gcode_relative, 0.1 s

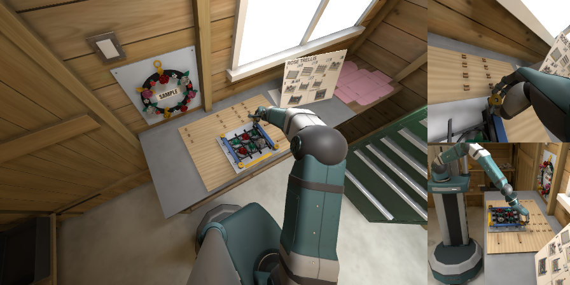R 436 578 869, -8 8 -99, 69 73 0, 23, tips 11 25 124, 24 62 125, 4 63 125. Base. Head 63 63. Camera -31 230 1585, 21 41 -89, 89 -45 0

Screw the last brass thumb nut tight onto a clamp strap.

G91 G1 X-0.6 Y0.3 Z0.1 A-3.3 B-4.2 C7.5 S30.9
M100 (thumb) 1.0 -1.6 0.1
M100 (index) 0.1 3.3 0.1
M100 (middle) 0.6 2.8 0.0
